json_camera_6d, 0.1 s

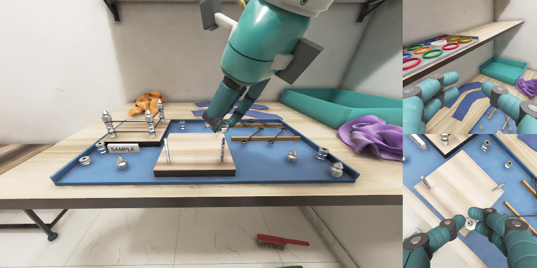R 36 -23 225, -20 55 81, 66 -53 53, 7, tips 0 -14 146, 12 6 145, -12 13 147. L -118 -397 119, 69 -12 72, 67 50 -55, 29, tips 0 24 145, 12 -23 147, -12 -23 147. Base. Head -1 28. Camera 202, 0 -89 -46
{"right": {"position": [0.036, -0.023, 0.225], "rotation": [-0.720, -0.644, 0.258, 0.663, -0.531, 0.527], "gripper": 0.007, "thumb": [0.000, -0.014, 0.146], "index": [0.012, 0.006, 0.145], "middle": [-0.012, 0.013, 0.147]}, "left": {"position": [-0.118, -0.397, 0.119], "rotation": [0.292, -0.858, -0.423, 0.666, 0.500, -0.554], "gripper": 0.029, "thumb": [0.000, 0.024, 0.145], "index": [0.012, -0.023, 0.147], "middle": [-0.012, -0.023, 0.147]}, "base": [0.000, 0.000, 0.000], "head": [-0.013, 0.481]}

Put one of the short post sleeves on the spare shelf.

{"right": {"position": [0.037, -0.021, 0.228], "rotation": [-0.721, -0.644, 0.258, 0.663, -0.531, 0.527], "gripper": 0.000, "thumb": [0.000, -0.011, 0.145], "index": [0.012, 0.006, 0.145], "middle": [-0.012, 0.008, 0.145]}, "left": {"position": [-0.118, -0.397, 0.118], "rotation": [0.292, -0.858, -0.423, 0.666, 0.500, -0.554], "gripper": 0.030, "thumb": [0.000, 0.023, 0.146], "index": [0.012, -0.023, 0.146], "middle": [-0.012, -0.023, 0.146]}, "base": [0.000, 0.000, 0.000], "head": [-0.012, 0.479]}
